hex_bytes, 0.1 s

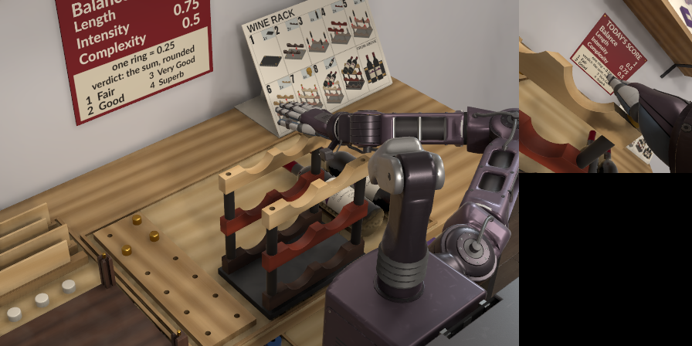R 83 975 1377, -28 90 33, -57 -43 70, 26, tips 47 87 63, 23 122 80, 4 129 86, -15 122 82, -33 103 72. Base. Camera 1209, 0 61 79, 100 1 0

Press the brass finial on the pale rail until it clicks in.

7FB7E8821800800800AF98008008008008008008008008008008008008037FE80F800800800
